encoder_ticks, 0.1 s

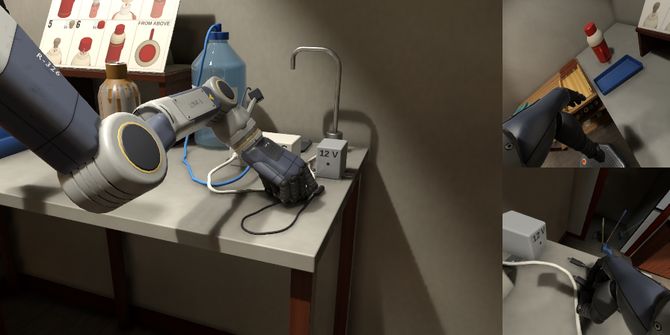R joints 56 43 -50 58 -10 -81 110, 492 -597 -3, 28 -16 -95, -44 -90 2, 11, tips 17 28 106, 17 66 108, 6 43 74, -10 40 66, -22 40 59. L joints -73 95 69 55 -118 -104 78, 481 -64 313, 2 -3 -100, -35 -93 3, 96, tips 15 12 123, 21 -106 124, 4 -106 125, -13 -107 122, -28 -104 102. Torso joints 600. Camera -266 -561 331, 94 5 -34, 5 -100 0
2688,2543,1481,2706,1939,1125,3303,11,17,28,106,17,66,108,6,43,74,-10,40,66,-22,40,59,1215,3126,2831,2673,705,867,2933,96,15,12,123,21,-106,124,4,-106,125,-13,-107,122,-28,-104,102,600

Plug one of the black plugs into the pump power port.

2679,2550,1485,2690,1941,1133,3306,11,17,28,106,17,66,108,6,43,74,-10,40,66,-21,40,59,1214,3126,2830,2673,705,867,2932,96,15,12,123,21,-106,124,4,-106,125,-13,-107,122,-28,-104,102,600
